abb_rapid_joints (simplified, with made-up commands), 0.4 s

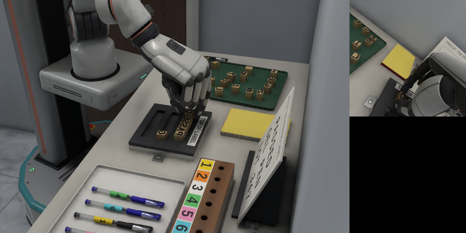R joints 38 11 102 27 56 -90, 593 -256 52, 6 0 -100, 97 23 5, 2, tips 29 47 177, 30 84 179, 7 57 90, -14 54 83, -30 54 78. Torso joints 295. Camera 1029 -981 598, -46 70 -55, 84 54 -2
MoveAbsJ [37.9,10.6,101.6,27.1,55.7,-90.0], v10, fine, tool0;
g_MoveTo 2.4;
Set_thumb [28.8,46.8,177.2];
Set_index [30.4,84.0,178.8];
Set_middle [7.3,57.0,90.5];
Set_ring [-14.1,53.6,83.3];
Set_little [-30.3,53.5,77.7];
Set_torso [294.9];

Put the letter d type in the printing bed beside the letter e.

MoveAbsJ [38.7,10.3,103.4,30.9,54.7,-93.4], v40, fine, tool0;
g_MoveTo 0.0;
Set_thumb [29.6,52.4,175.8];
Set_index [29.9,78.6,177.2];
Set_middle [7.4,57.1,90.4];
Set_ring [-14.4,53.6,83.3];
Set_little [-29.6,53.6,77.7];
